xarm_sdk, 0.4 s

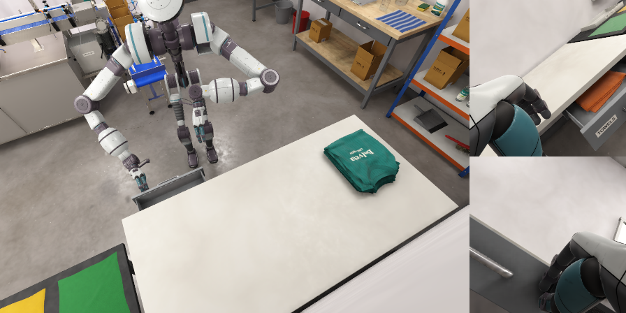R 715 -354 729, 82 22 -52, 50 14 85, 4, tips 21 46 153, 30 70 155, 6 70 154. L 552 44 934, 26 0 -97, -97 3 -26, 70, tips 21 -13 153, 30 -103 155, 5 -103 154. Base. Camera 1588 61 2094, -58 10 -81, 24 97 -5
right.set_servo_cartesian([715.3, -354.4, 728.9, 121.5, 0.3, 105.2])
right.set_gripper_position(26)
right.move_thumb(21.1, 45.9, 152.9)
right.move_index(30.1, 69.7, 154.6)
right.move_middle(5.6, 70.3, 153.9)
left.set_servo_cartesian([551.8, 43.9, 934.4, -164.9, 0.6, -91.6])
left.set_gripper_position(496)
left.move_thumb(21.1, -13.3, 153.2)
left.move_index(30.2, -103.2, 154.7)
left.move_middle(5.5, -103.3, 154.3)
base.move(0.0, 0.0, 0.0)

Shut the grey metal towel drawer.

right.set_servo_cartesian([755.6, -346.2, 729.6, 122.0, 0.4, 104.1])
right.set_gripper_position(63)
right.move_thumb(21.6, 45.4, 153.0)
right.move_index(30.1, 69.3, 154.1)
right.move_middle(4.9, 79.8, 158.0)
left.set_servo_cartesian([552.5, 43.9, 933.9, -165.1, 0.5, -91.5])
left.set_gripper_position(498)
left.move_thumb(21.2, -13.3, 153.2)
left.move_index(30.1, -102.6, 154.7)
left.move_middle(5.5, -102.8, 154.3)
